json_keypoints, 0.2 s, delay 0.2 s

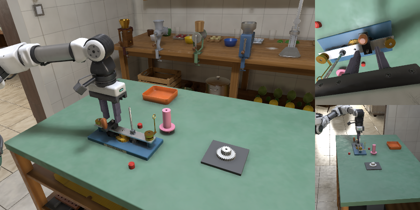R 585 -123 84, 1 0 -100, 18 98 1, 37. Base. Camera 51 -495 458, 82 33 -47, 34 -94 -6
{"arm": {"points": [584.0, -123.2, 204.1, 579.8, -150.8, 84.0, 590.2, -94.5, 84.3]}, "base": [0.0, 0.0, 0.000]}

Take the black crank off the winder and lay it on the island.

{"arm": {"points": [584.1, -122.9, 194.2, 579.7, -148.2, 74.1, 589.2, -96.8, 74.3]}, "base": [-0.2, 0.2, 0.000]}
